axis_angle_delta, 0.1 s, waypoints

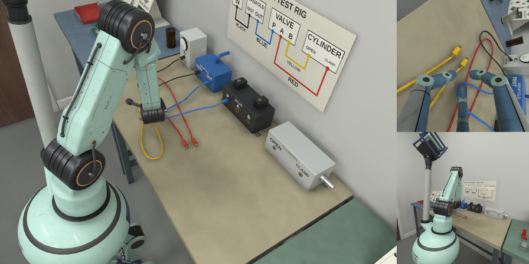R 286 329 59, 18 74 -65, 92 12 38, 29, tips 0 -22 147, 19 12 147, -20 11 147. Base. Camera 45 -589 924, 31 61 -73, 90 -43 2

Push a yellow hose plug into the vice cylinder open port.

position: 0.1 0.0 0.1; rotation: -0.05 0.20 -0.98 0.2; gripper: 2.9; index: 0.0 0.0 0.0; middle: 0.0 0.0 0.0
base: 0.0 0.0 0.0
